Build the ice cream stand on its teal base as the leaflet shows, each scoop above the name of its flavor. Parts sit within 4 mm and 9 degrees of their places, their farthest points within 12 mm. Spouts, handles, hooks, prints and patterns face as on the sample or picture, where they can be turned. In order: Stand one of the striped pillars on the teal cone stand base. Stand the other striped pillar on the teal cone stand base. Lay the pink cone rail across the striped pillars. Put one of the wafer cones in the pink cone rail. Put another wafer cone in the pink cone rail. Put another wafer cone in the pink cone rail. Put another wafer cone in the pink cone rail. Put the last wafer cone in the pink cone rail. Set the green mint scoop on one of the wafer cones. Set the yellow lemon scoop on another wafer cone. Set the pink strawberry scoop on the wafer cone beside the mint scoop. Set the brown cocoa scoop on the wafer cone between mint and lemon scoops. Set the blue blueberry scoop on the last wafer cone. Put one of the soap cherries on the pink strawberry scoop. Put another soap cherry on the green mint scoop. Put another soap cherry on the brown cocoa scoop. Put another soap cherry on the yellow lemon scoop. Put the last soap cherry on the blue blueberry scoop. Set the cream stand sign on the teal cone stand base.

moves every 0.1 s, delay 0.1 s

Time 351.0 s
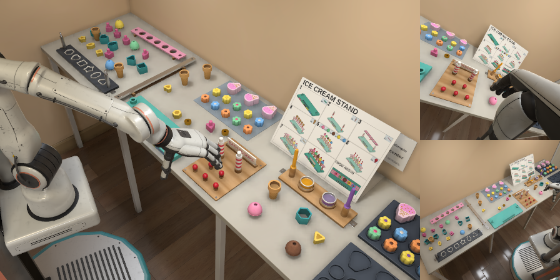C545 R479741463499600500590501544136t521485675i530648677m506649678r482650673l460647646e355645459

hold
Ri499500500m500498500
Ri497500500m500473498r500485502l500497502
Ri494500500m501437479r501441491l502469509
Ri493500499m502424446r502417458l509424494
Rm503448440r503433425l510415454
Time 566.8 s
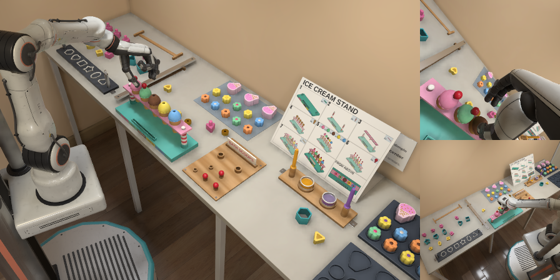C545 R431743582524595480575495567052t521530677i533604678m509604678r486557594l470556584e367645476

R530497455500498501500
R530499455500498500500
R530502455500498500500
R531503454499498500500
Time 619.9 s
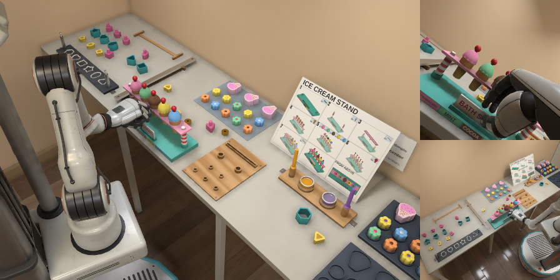C545 R425780560541584536558446561014t521549676i534584678m509584678r486557594l470555584e397654465

R489476489
R485471485
R481466483
R480464481
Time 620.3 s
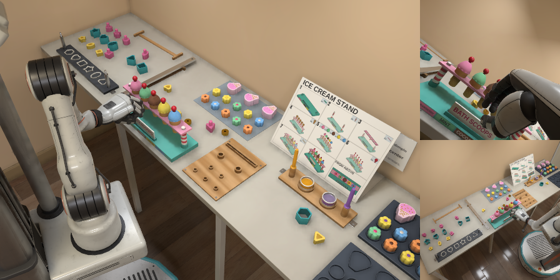C545 R420769555542583537557444560014t521549676i534584678m509584678r486557594l470555585e398650455

R481466482
R482469484
R486477487
R492485491
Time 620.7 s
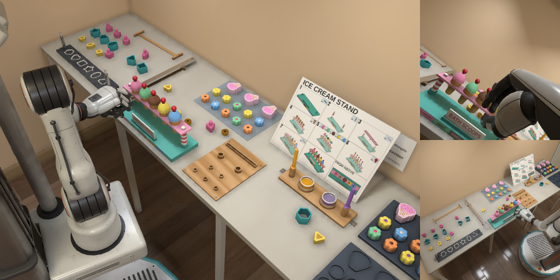C545 R411755548542583538557444560014t521549676i534584678m509584678r486557594l470555585e402646438

R497493496
hold
hold
R501499499
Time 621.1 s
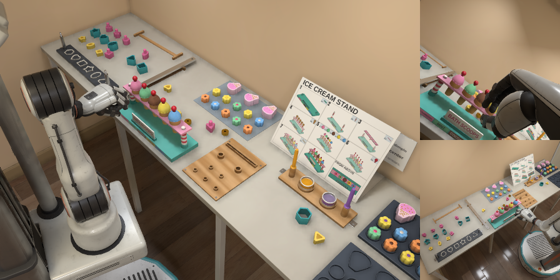C545 R409752546542583537557444560014t521549676i534584678m509584678r486557594l470555585e403645435

hold
hold
hold
hold
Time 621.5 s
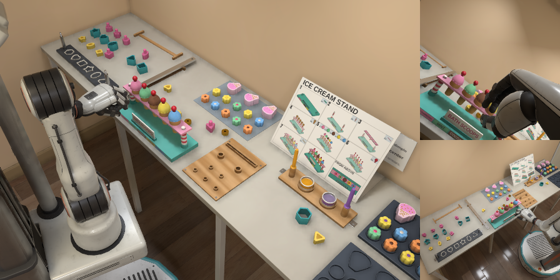C545 R410752546542583537557444560014t521549676i534584678m509584678r486557594l470555585e404645434

hold
hold
hold
hold
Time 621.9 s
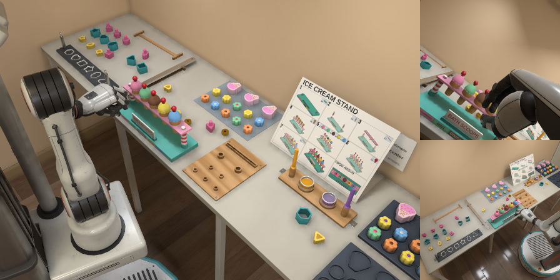C545 R410752546542583537557444560014t521549676i534584678m509584678r486557594l470555585e404645434

hold
hold
hold
hold
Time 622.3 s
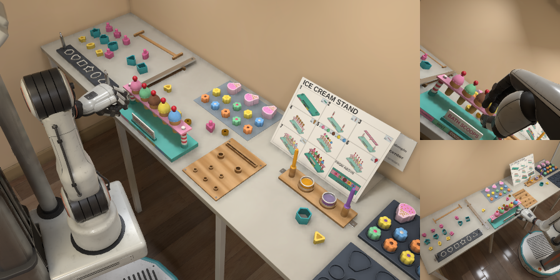C545 R410752546542583537557444560014t521549676i534584678m509584678r486557594l470555585e404645434

done
